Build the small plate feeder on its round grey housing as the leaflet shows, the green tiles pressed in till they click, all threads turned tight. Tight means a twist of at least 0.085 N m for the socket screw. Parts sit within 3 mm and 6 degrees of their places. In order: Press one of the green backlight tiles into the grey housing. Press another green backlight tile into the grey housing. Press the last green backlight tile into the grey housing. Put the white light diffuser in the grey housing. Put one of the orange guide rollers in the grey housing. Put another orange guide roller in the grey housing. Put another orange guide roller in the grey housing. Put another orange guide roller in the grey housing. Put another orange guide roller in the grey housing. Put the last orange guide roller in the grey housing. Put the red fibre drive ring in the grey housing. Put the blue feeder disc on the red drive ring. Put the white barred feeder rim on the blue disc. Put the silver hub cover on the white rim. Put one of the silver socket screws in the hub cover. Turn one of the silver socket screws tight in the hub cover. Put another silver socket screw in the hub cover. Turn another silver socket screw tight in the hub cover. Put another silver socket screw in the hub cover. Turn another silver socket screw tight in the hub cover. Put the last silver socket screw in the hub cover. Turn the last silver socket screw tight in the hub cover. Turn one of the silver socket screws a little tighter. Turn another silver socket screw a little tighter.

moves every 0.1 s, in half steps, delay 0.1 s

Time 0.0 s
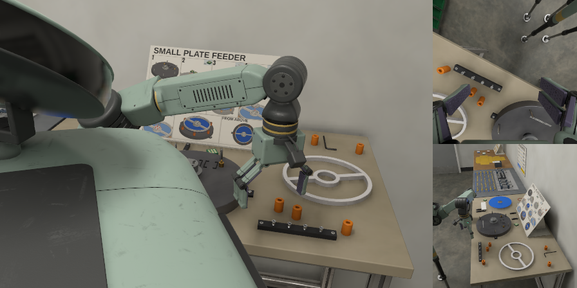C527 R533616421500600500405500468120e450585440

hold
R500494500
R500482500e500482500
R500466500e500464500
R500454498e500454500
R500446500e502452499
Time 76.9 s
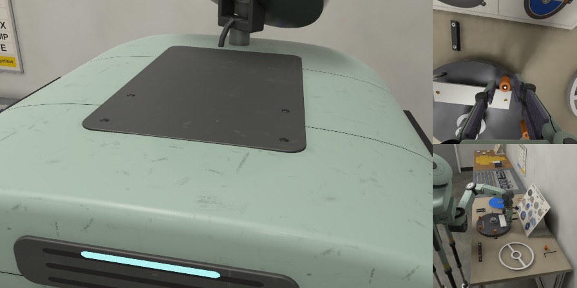C527 R509632504500600500600500496035e438581449

R507456504
R520444511
R548450522500502500500
R578468535500504500500
R601490542500504500500
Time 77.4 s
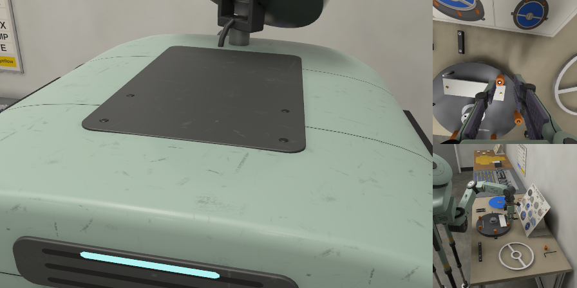C527 R517620507500600500600500495035e446573458

R615502546500504500500e586492586
R621508545500506500500
R619512545500506500503
R618512547502506499500
R617514552502506499500
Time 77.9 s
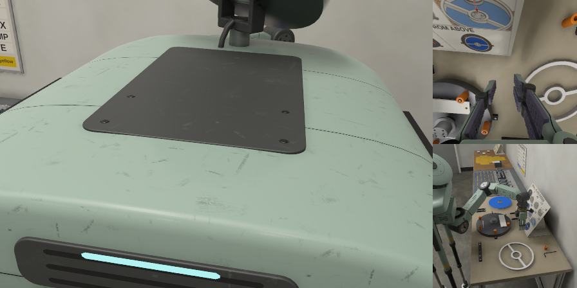C527 R548621520499600499599501490036e473572480

R611516559502504499500
R609520567502504499500
R597520574502506499500
R588522578502506499500
R564528567502504499500
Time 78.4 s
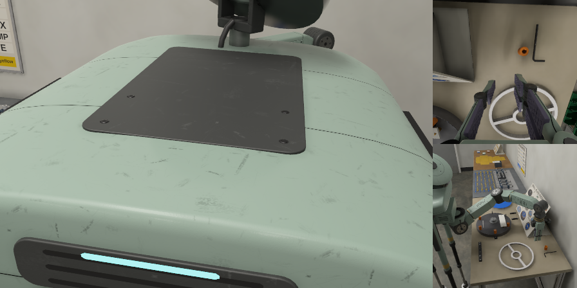C527 R574625536500600499599500485038e498576491

R543532551
R520528529
R506520510
R499512504
hold
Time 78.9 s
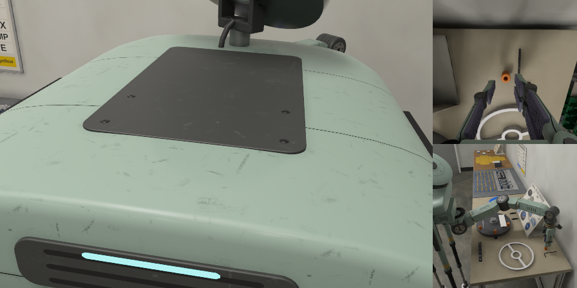C527 R585631547500600499599500483038e513581494

hold
hold
R502510500
R504520501500502500500
R504528501
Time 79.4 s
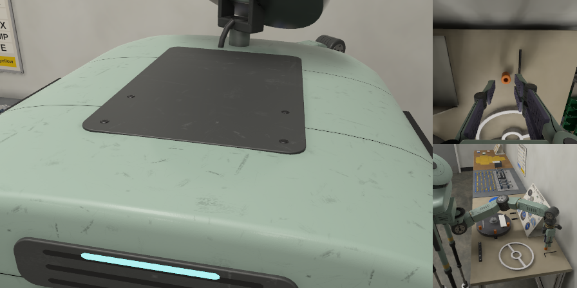C527 R585633547500600500599500484038e513582494

R502530500
R502524500
R500516500500500500478
R500508500
hold
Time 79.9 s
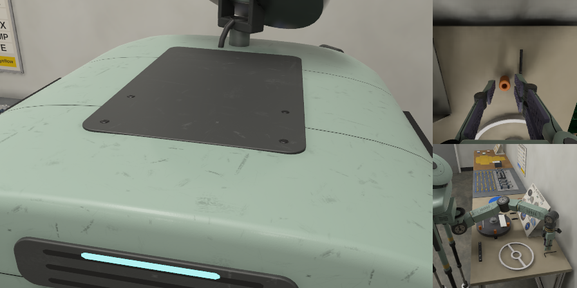C527 R585639547500600500598500483036e512585495

hold
hold
hold
R500498500
R498490500500500500494
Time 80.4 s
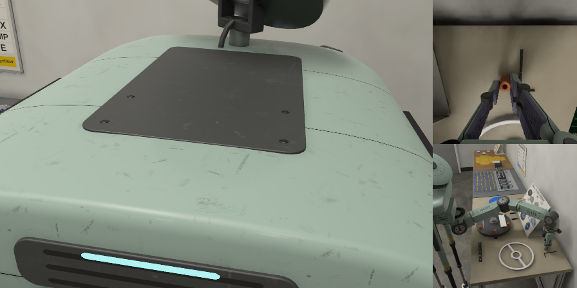C527 R585640547500600500598500483020e512585495

R493480494
R479460483
R462444468
R441432453
R425430443
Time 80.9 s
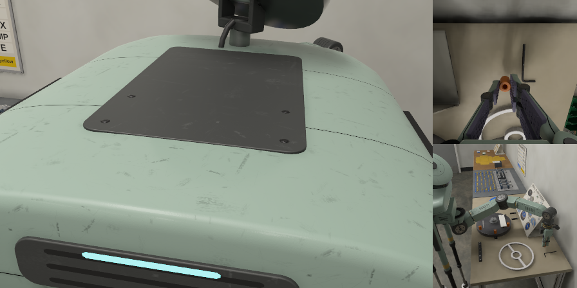C527 R581631544500600500598500483020e506580493

R412436438
R406450439
R399466439
R395480442
R388490443e394502444
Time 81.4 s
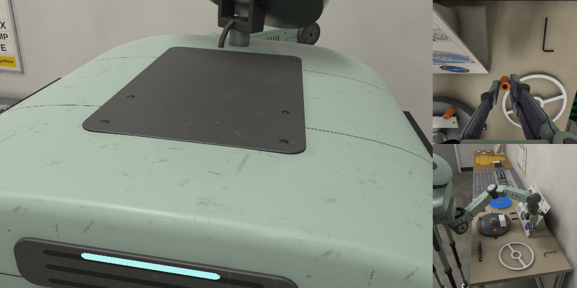C527 R557616527500600501598500483020e480570482

R387498447
R383500448
R382500451
R382500453
R381500455
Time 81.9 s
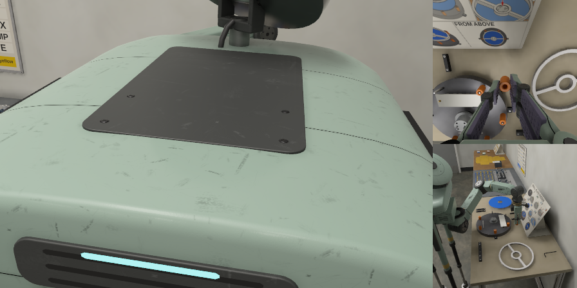C527 R527615512500600501598500483020e452572463

R379500455
R381502457
R379502457e442526400
R379500457e454506389
R379500457e466496383
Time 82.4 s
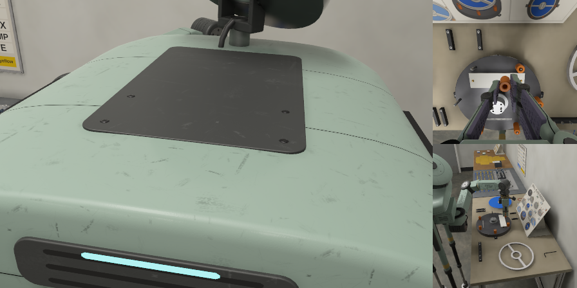C527 R492615498500600500598500483020e431579431

R379500455e477492381
R383502454e483504391
R393504456e495496400
R414512465e500496420
R440518476
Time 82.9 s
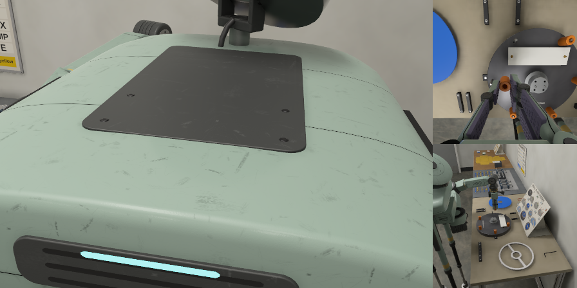C527 R464616487501600500598499483020e428578407

R470522487
R491518496
R498510500
hold
hold
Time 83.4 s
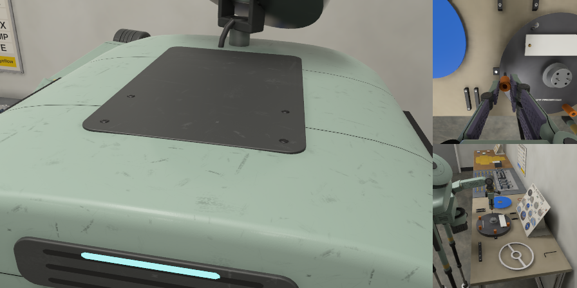C527 R455620483500600500598500482020e428581400

hold
R502506500
R502514500
R502520500
R502522500
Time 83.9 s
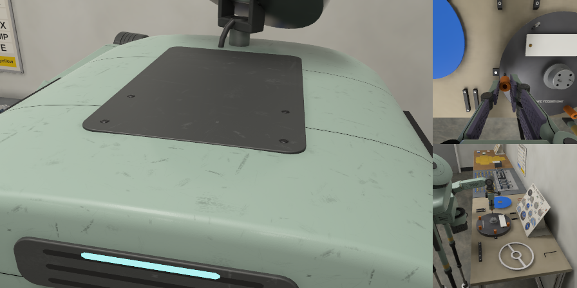C527 R456622483500600500598500483020e427581400

R502528500
R500530500
R500532500
R500530500
R500520500
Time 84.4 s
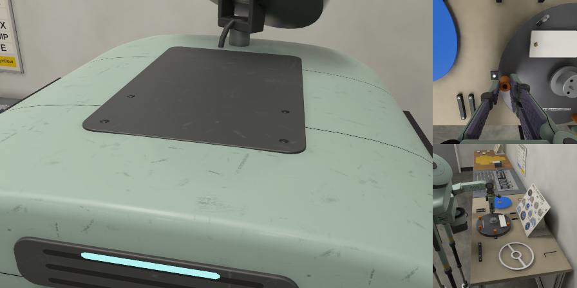C527 R456631484500600499598500483020e426586400

R500512500
hold
hold
R502502500500500500514
hold
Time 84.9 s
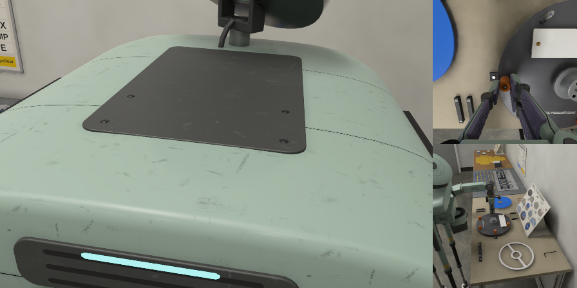C527 R456632484500600500598500483020e426586400

hold
hold
R500498500
R500492500
R500482502
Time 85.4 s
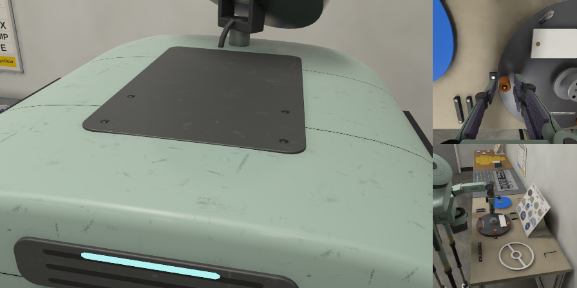C527 R456632484500600500598500483034e426586400

R502468511
R503458521
R507456539
R510464552
R509478547
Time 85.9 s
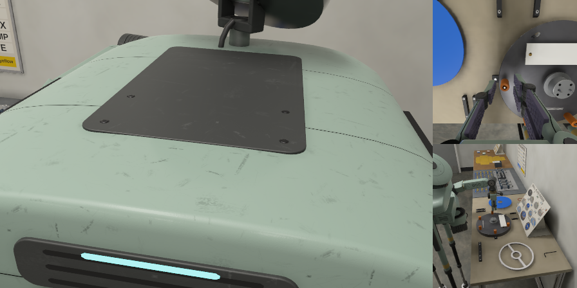C527 R457622491500600500598500483034e427580409

R507490532
R503496515
hold
hold
R500500500
B500502500
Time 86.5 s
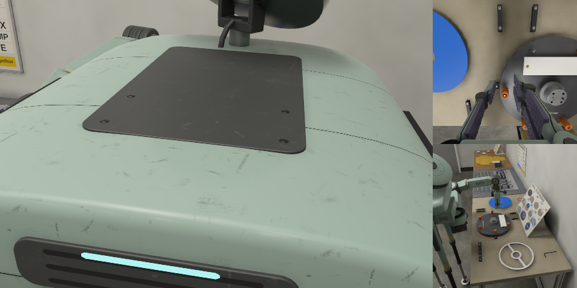C527 R458620496500600500598500483034e428579413

B500506500
B500511500
B500515500
B500518500
B500522500
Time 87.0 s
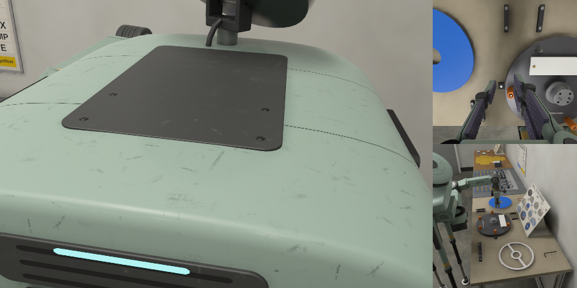C527 R453620497500600500598500483034e424579414

B500525500
B500529500
B500532500
B500535500
B501537500
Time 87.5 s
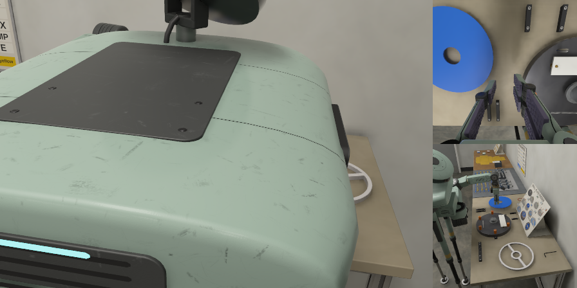C527 R438620499500600500598500483034e410579416

B501540500
B500542500
B500542500
B500542500
B501544500
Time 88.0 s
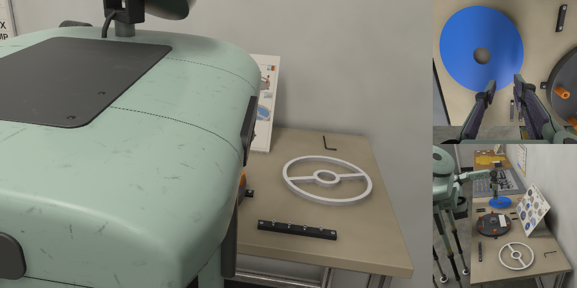C527 R414620503500600500598500483034e383579421

B501544500
B500544500
B500543500
R500500500 B500542500
B501541499
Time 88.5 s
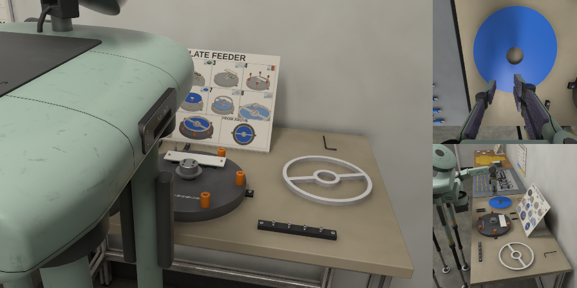C527 R392620507500600500598500483034e365579424

B501539499
B500537500
B500533500
B500530500
B500527500
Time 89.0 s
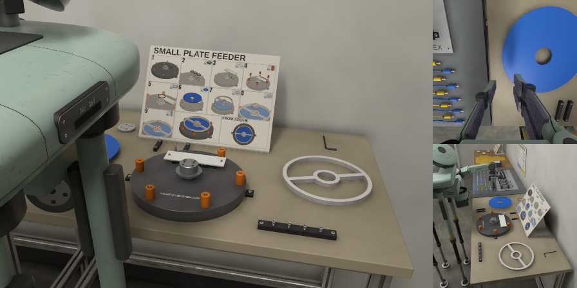C527 R373620511500600500598500482034e344579428

B500524500
B500521500
B500518500
B500513500
B500509500
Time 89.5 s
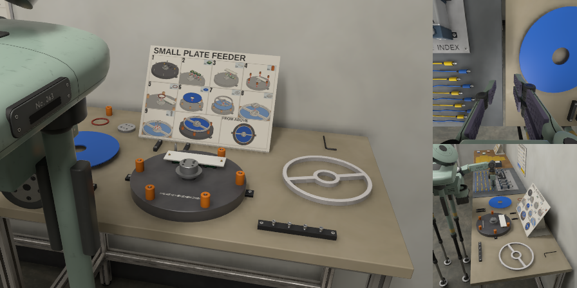C527 R361620513500600500598500482034e331579430

B500505500
hold
hold
hold
R511500515500508500500
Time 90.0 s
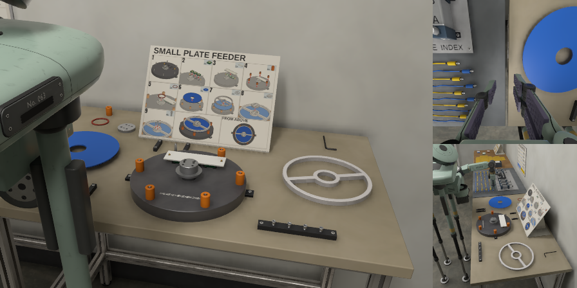C527 R360620513500600500598500482034e329579430

R523500534500516500500
R541500563500530500500
R558500586500542500500
R569502601500548500500
R570502603502550500503
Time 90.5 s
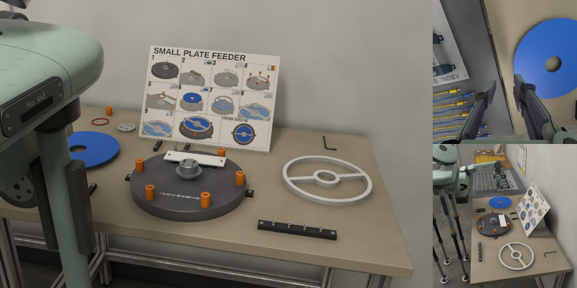C527 R369620528500600499591500458034e332579446

R573504608502552500503
R575506608502552500500
R572510605502552500500
R573510608502552499500
R571514607502552499500
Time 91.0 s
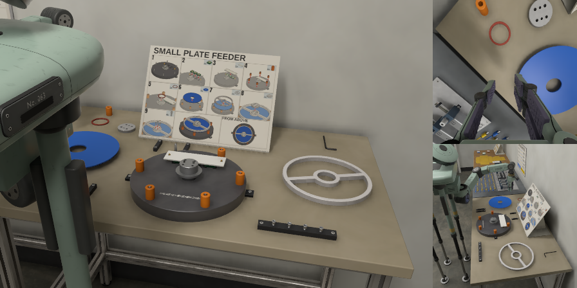C527 R391622561500600499556499417037e351582483

R571516607504552501500
R570518603504550501500
R569520601504548499500
R553526580504540499500
R534530555504526501500
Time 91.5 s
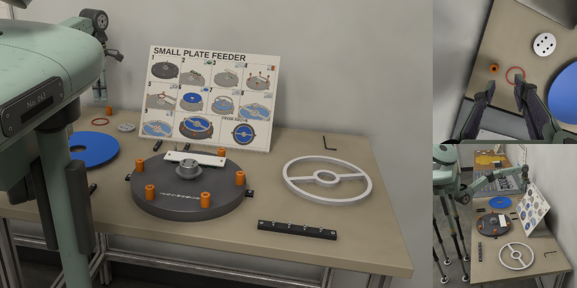C527 R408628587501600499515499401037e378586504

R516526528502514500500
R505520512
hold
hold
R500500500502500500500
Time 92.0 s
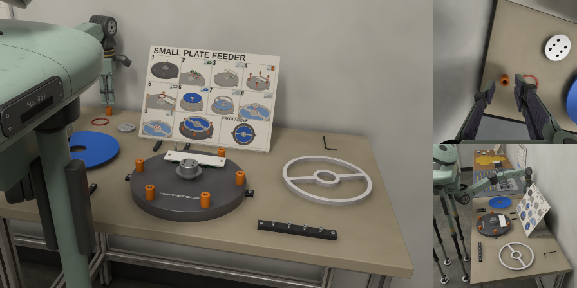C527 R410632591500600499509499400037e383589507

hold
hold
R498510500
R498520500
R498530500
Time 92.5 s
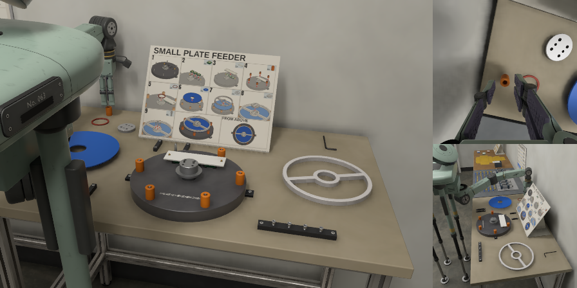C527 R410634591500600500509500400037e381590507

R498532500
R498524500
R500516500500498500479
hold
hold
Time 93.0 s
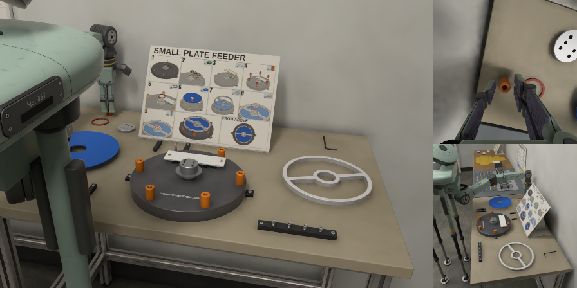C527 R410640591500600500510500400030e380592507

hold
hold
hold
R500498500500502500493
R500492498500502500504
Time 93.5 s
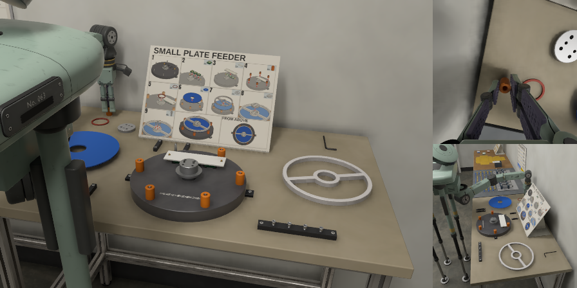C527 R410639591500600500509500400021e380592507

R502480492500504500500
R509462471500514500500
R521448447500528500500
R532438425498542500500
R542436409498552500500
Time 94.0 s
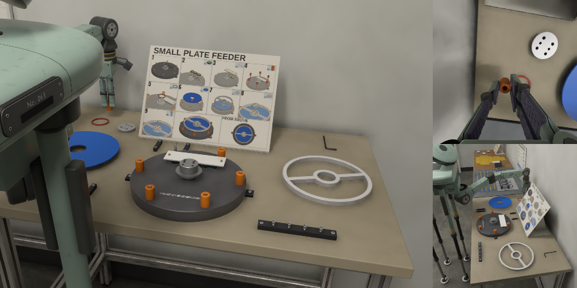C527 R415628580500600501489501401021e373586502

R552436403498558500500
R558442403498560501500
R568452403496562501500
R576464405496564499500
R584474405498568500500
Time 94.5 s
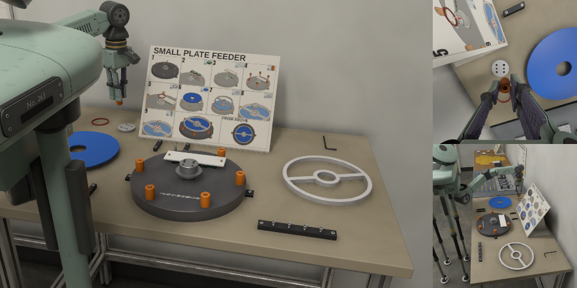C527 R429615557499600501442500418021e368580497

R586484405498570500500e515478499
R590494408496568499500e525478506
R593502411496568499500e535492517
R593506411498570500500
R591508411498568500500
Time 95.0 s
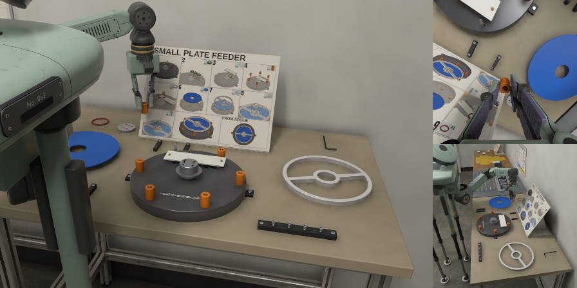C527 R456613530499600500403499476021e375576499

R590510408499568498500
R585512411499564498500
R566520429498552500500
R545526451498534500500
R522526474499518498500
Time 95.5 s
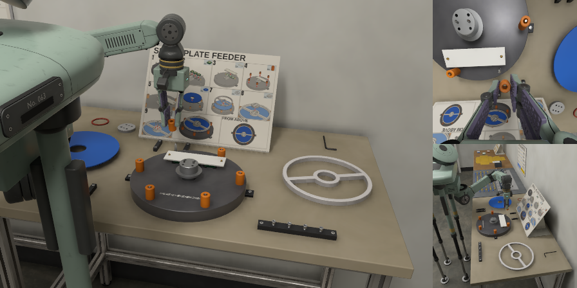C527 R476618510499600500404499527021e389579506

R506518491
R500510500
R500504502500500500500
hold
R500500500500500500504
hold
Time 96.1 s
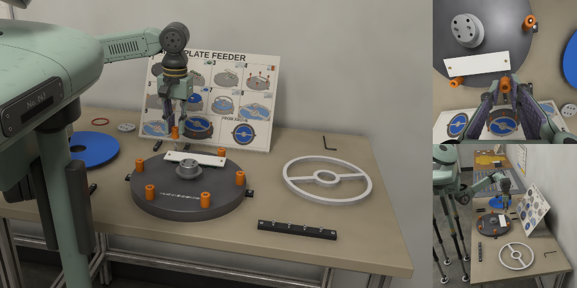C527 R477620509500600500405500530020e389581507

R500504500
R499512498
R499518498
R500522498
R500528500
R500532500
